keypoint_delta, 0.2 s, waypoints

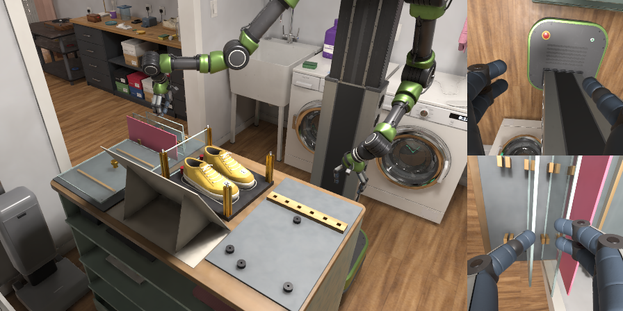R -318 719 1439, -7 99 -15, -41 -16 -90, 21, tips 0 -19 145, 12 18 147, -12 18 146. L 477 921 1168, 1 100 0, -81 0 59, 83, tips 0 51 145, 12 -49 147, -12 -50 146. Base. Camera 1748, 0 55 83, 100 0 0

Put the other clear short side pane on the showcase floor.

R505529507505500504486499505t500500500i500500500m500500500 L501500500495500503503500498t500500500i500500500m500500500 B500501500
